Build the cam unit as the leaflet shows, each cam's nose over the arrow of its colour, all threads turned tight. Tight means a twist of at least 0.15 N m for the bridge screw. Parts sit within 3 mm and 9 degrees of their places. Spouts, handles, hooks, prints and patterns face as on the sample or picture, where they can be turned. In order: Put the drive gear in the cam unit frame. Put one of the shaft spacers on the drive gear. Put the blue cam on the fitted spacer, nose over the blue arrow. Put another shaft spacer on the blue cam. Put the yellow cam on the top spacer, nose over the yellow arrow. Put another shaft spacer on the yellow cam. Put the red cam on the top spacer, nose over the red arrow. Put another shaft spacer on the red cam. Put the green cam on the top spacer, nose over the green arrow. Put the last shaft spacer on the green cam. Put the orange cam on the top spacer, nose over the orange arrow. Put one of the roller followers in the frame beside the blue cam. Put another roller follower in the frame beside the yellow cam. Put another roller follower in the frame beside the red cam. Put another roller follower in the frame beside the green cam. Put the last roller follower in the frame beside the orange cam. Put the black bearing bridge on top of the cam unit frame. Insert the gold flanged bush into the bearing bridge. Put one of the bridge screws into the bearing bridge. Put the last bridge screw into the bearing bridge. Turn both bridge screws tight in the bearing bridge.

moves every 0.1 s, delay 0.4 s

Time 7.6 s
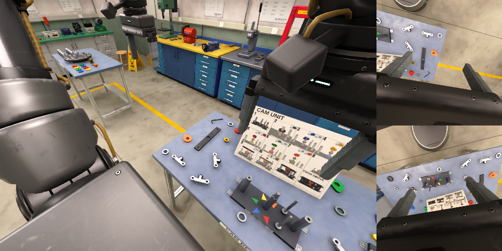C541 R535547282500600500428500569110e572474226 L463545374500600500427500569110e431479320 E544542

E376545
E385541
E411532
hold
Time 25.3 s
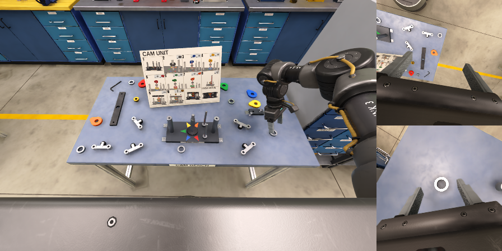C557 R612658343534587464427500431074e599562321 L371538310500600500400500500110e385472247 E500557

B562500508
B564500510
B563500510
R499499500 B557500509
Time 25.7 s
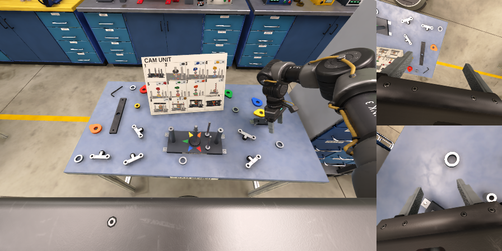C557 R612658343535587464428500431074e599562318 L371538310500600500400500500110e385472244 E500557

B550500509
B539500508
B527500505
B512500502
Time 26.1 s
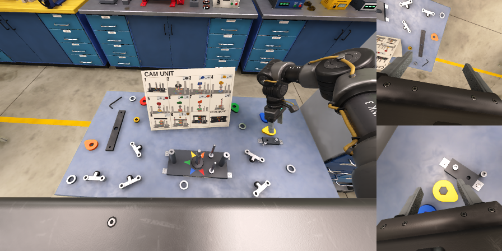C557 R612658343534587464427500431074e599562318 L371538310500600500400500500110e385472244 E500557

hold
hold
hold
hold
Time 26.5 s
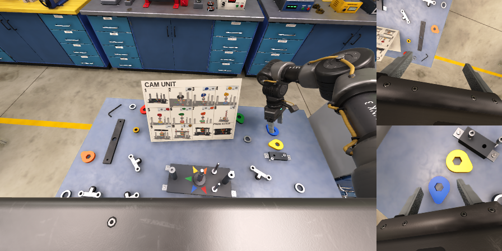C557 R612659342534586463427500431074e598562319 L371538310500600499400500500110e385472244 E500557

hold
hold
hold
hold
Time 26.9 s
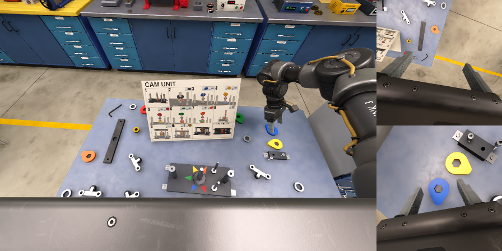C557 R612658343534587464427500431074e598562322 L371538310500600500400500500110e385472248 E500557

hold
hold
hold
L499501501500501500500
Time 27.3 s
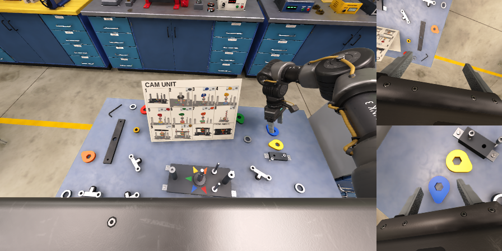C557 R612658343534587464427500431074e598562321 L371538310500600500400500500110e385472247 E500557

L498502500500503500500
L496503499501505499500
L494505499501508499500
L491507500502511499500e489507497
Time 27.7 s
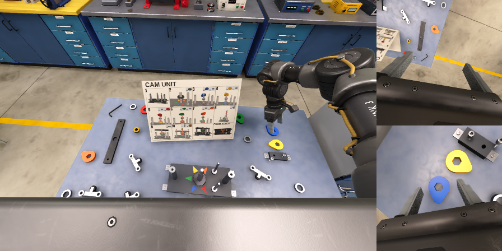C557 R612658343535587464427500431074e598562321 L371538310500600500400500500110e385472247 E500557

L489509501502514499500e486509497
L488510501503516499500e485510497
L487512501503518499500e485511496
L486514501503520498500e483513496
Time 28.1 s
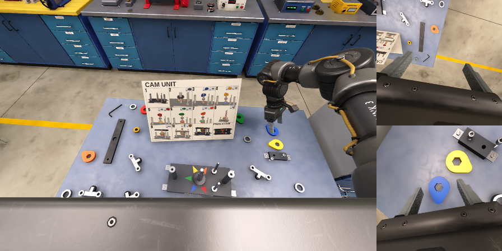C557 R612658343534587464427500431074e598562321 L369539310501600501400501509110e383473246 E500557

L485516501504523498500e481515496
L484519501505525499500e480517495
L483522501505527500500e479520494
L483523502505528500500e478521495
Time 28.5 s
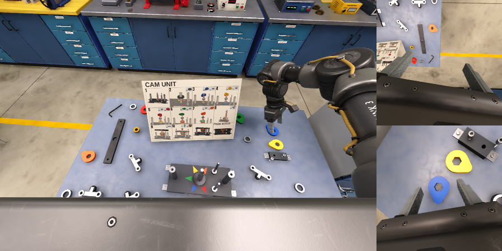C557 R612658343534587464427500431074e598562321 L364544310503600504405502532110e377477245 E500557

L483525502506530500500e477523495
L483527503507532500500e477525494
L484530503508533501500e478528494
L485532503508534502500e478529494
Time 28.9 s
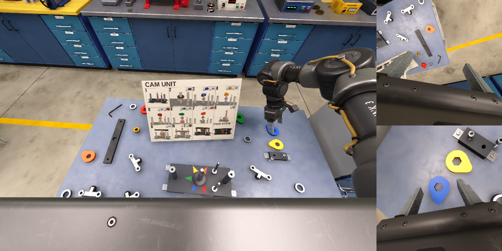C557 R612658343534587464427500431074e598562321 L358552311508599509423500564110e369483243 E500557

L487534504509535502500e478532495
L489534505510535503500e479533495
L490537505510536504500e480535496
L492538505510537504500e482535497
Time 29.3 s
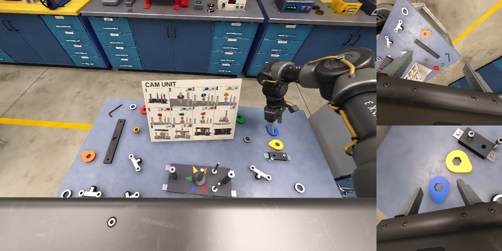C557 R612658343534587464427500431074e598562321 L351564312512598514459492591110e360493241 E500557

L494539506511537504500e483537498
L497539507512536505500e485538497
L499540507512536506500e486540497
L501540507512536507500e488539499
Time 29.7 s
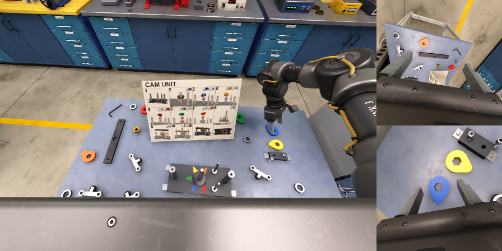C557 R612658343534587464427500431074e598562321 L346579314517597520509478597110e352507239 E500557

L503540508512535507500e490539500
L506540509513535507500e492539501
L508539509513534507500e494538501
L510537509513533507500e496536502
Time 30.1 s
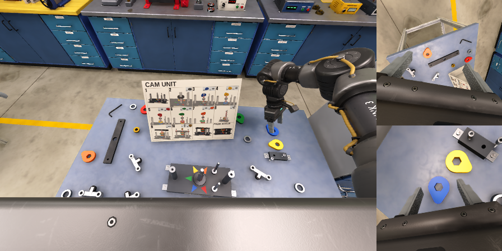C557 R612658343535587464427500431074e598562321 L345595317522594525556466575110e345523239 E500557

L511536509512531508500e497536504
Re500500499 L513534509512530508500e499536504
L514532510512528507500e500535504
L515530510512526507500e501531503
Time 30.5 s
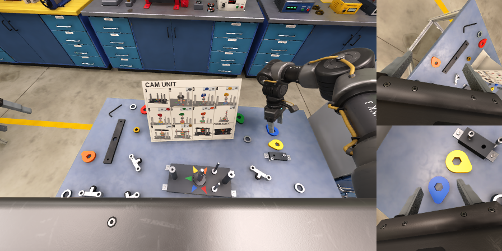C557 R612658343535587464427500431074e598562321 L347611320527592530587464533110e342538239 E500557

L515528509511525507500e502529505
L514525508510523507500e503526504
L515523508510521507500e503525504
L514521507509519506500
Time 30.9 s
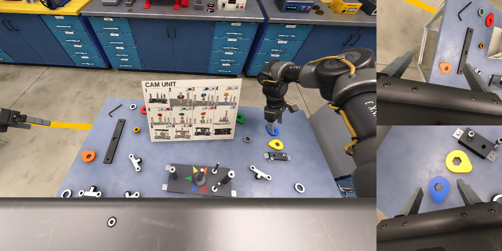C557 R612658343535587464427500431074e598562321 L353625324531589533595472488110e341553241 E500557

L514518506508517505500
L513516506507515505500
L511514504506513504500e504516503
L510511504505511503500e504515503
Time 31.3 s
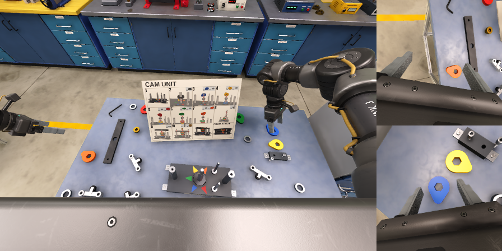C557 R612658343535587464428500431074e599562321 L359635327533587536588485455110e342564242 E500557

L507509503504508503500e503511502
L506506502503506502500
L504503501502504501500
hold
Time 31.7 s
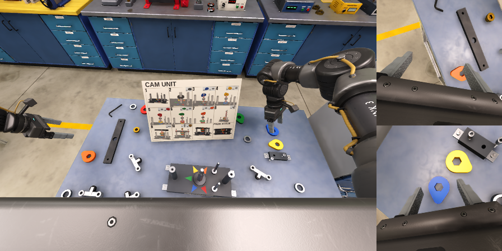C557 R612658343534587464427500431074e598562321 L364642330535586537577495437110e344571244 E500557

hold
L500500500
L502498502
L506495506
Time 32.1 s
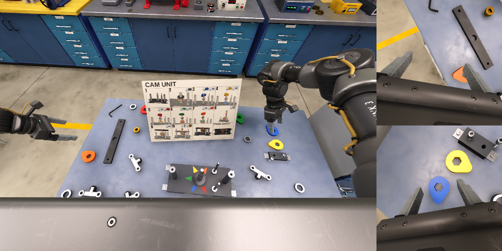C557 R612658343534587464427500431074e598562321 L366645330536586537572500431110e345575244 E500557

L515494515
L524495524
L532498533
L538500539e517519541
L541502542e520516545
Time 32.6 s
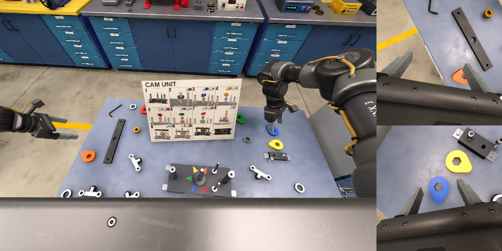C557 R612658343535587464427500431074e598562321 L367643332536586537572500431110e345575245 E500557

L542504543500500501460e522511546
L542506543500500501460e526511546
L541507542500500500460
L541509541
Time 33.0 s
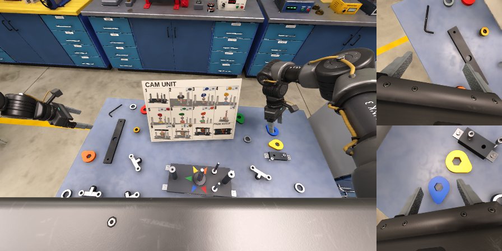C557 R612658343535587464428500431074e599562321 L381643346536586537572500431110e350583258 E500557

L542512542500500500461
L540514541
L539516540
L532519533
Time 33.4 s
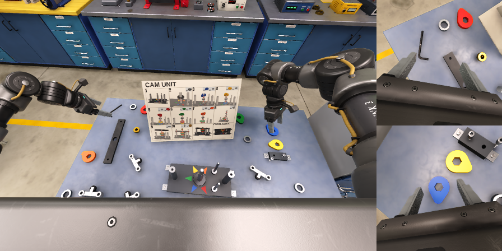C557 R612659343535587464427500431074e598562321 L398646364536586537572500431088e360588277 E500557

L525520525
L514518515
L507513507
L501507501
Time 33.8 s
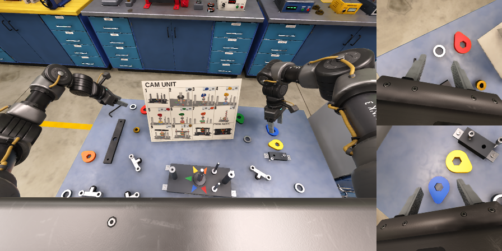C557 R612659343535587464428500431074e598562321 L414652380536586536572499430056e376591294 E500557

L500503499
L499500500
hold
hold
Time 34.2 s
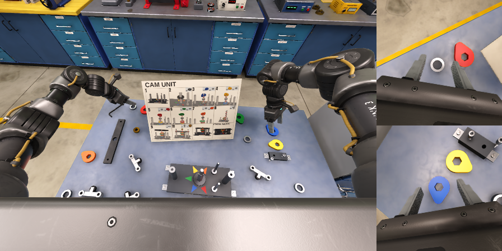C557 R612659343534587464427500431074e598562321 L420658386536586537572500430056e385593301 E500557

L500504499
L500509499
L500517499
L500521500501500500500
L500519499
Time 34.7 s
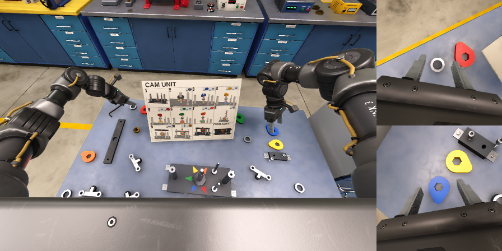C557 R612659343534587464427500431074e598562321 L419658386536586537572500431056e385593301 E500557

L500513499
L500506500
L500502500
hold
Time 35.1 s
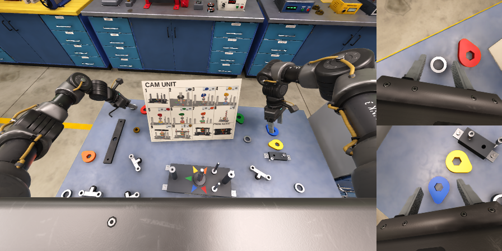C557 R612659343534587464427500431074e598562321 L419666386536586537572500431056e387595300 E500557

L499500500500500500469
hold
hold
hold
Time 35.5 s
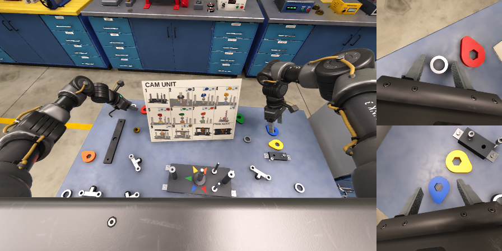C557 R612659343534587464427500431074e598562321 L419668386536586537572500431056e387597300 E500557

hold
hold
L501491499500501500500
L502482496500503500500
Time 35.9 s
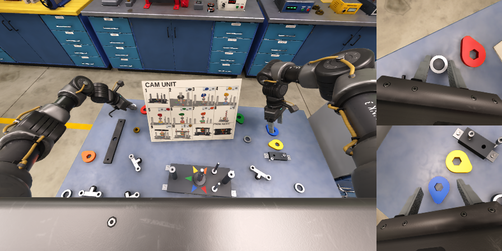C557 R612659343534587464427500431074e598562321 L419668386536586537572500431037e387597300 E500557

L507471485500509500500
L512465471500514500500
L518465460500518500500
L522469454499519500500e477491486
L527473450499519500500e476484488
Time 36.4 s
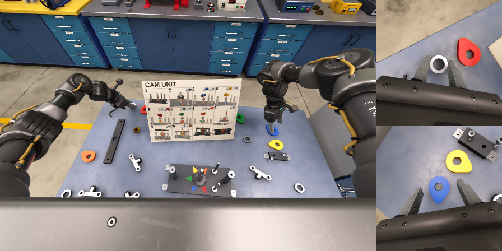C557 R612659343534587464427500431074e598562321 L420663385537586536570500428037e386595300 E500557

L529476449499520500500e477479490
L532479448499520500500e482479493
L533481449499520499500e487481497
L534482449499520499500e491481501
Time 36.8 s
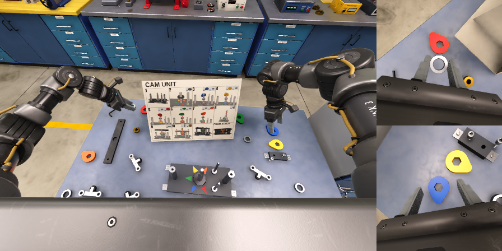C557 R612658343535587464427500431074e598562321 L428650369544586527551501414037e377592295 E500557

L535484450499520500500e497485505
L538484451499520500500e502486509
L539485452499519499500e506483514
L541486453499520499500e511485518
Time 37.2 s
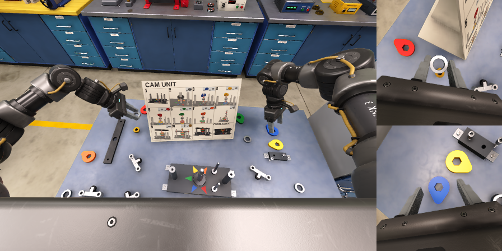C557 R612658343534587464427500431074e598562321 L440642348549586514526501403037e369584292 E500557

L541487453499520500500e518491522
L542488455499520500500e524490526
L543488455499520500500e531491529
L544489458500520500500e536493530
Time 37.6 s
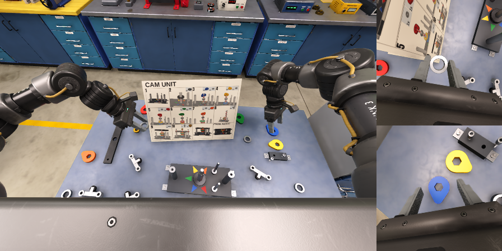C557 R612658343535587464427500431074e598562321 L455635329551586500499501400037e369578295 E500557

L546490459500519500500e542490532
L546491461500519500500e550487533
L547491462499519500500
L548493464499519500500
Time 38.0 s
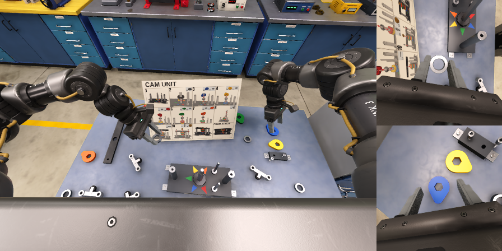C557 R612658343535587464427500431074e599562321 L473630310549586485471500404037e378574305 E500557

L549494465499519500500
L548495468500519499500e567491518
L544497473500517499500e561484513
L533501482500512500500
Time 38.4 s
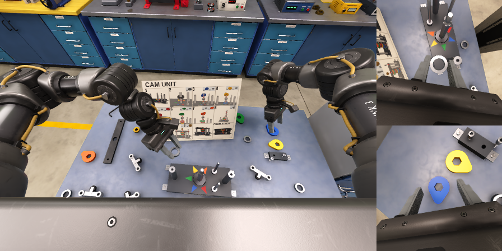C557 R612658343535587464427500431074e598562321 L491627295543586473447500415037e398570318 E500557

L521503489500507500500
L508503496500503499500
L501501499
hold
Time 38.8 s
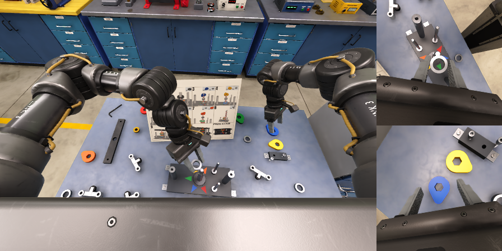C557 R612658343534587464427500431074e598562321 L510626282535586463427500432037e425567326 E500557

L500500500500500500500
hold
L500502499
L498505498
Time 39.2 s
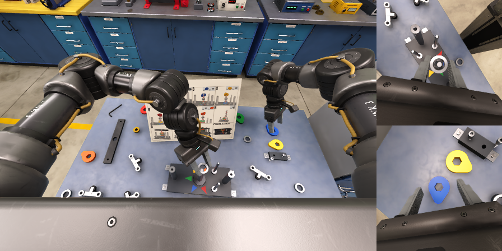C557 R612658343535587464427500431074e598562321 L514627281533586461424500435037e433567326 E500557

L497513498500501500500
L498521499
L500529500
L500535500
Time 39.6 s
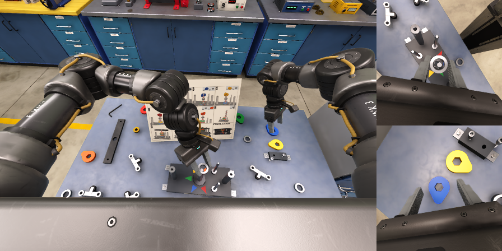C557 R612658343534587464427500431074e598562321 L514627281533586461424500435037e433567326 E500557

L500539500
L500542500
L500542500
L500540500
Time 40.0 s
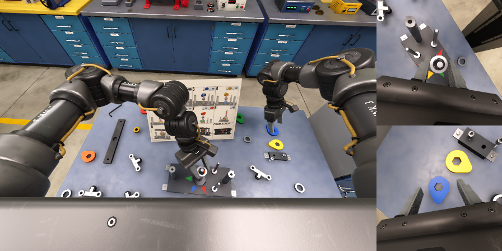C557 R612658343534587464427500431074e598562321 L514637280533586461423500436037e433573325 E500557

L500532500
L500521500
L499510500
L499503500
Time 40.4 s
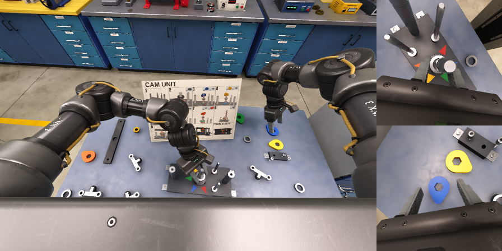C557 R612658343534587464427500431074e598562321 L514654280533586460423500436037e432585321 E500557

hold
hold
R502503499
R505508499500501500500
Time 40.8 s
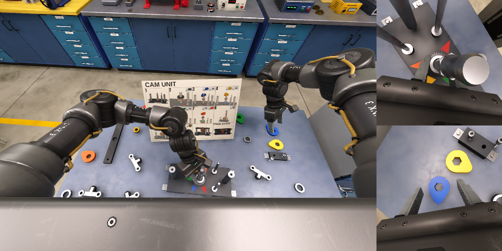C557 R612658343534587464427500431074e598562321 L513661280533586461424500436037e432591319 E500557

R506516499
R505521499500501500500
R502519499
R501513500
R500506500500500500500
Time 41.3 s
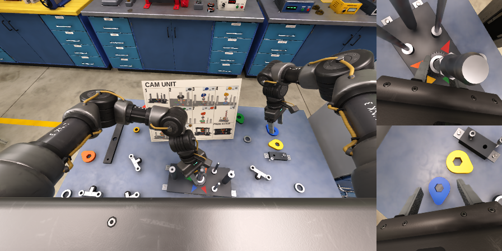C557 R613660343534587464427500432074e598563321 L513661280533586461424500436037e432591319 E500557

hold
hold
R500500500500500500469 L500501499500500500513
hold
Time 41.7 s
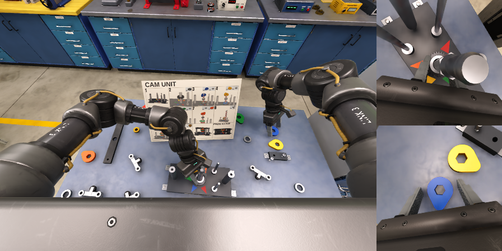C557 R614667343534587463427500432074e596569321 L513661280533586461424500436037e431591318 E500557

hold
hold
hold
hold
